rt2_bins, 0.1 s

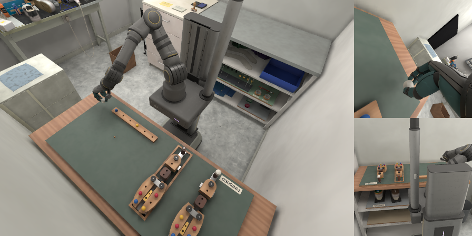R 363 -254 65, 0 -1 -100, 41 -91 1, 17, tips 13 23 105, 18 53 105, 3 53 106. Base. Camera 630 386 773, -49 -30 -82, -59 80 7

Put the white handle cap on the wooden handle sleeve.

0 135 148 135 128 128 152 246 128 128 128 128 128 128 128 128 128 128 128 128
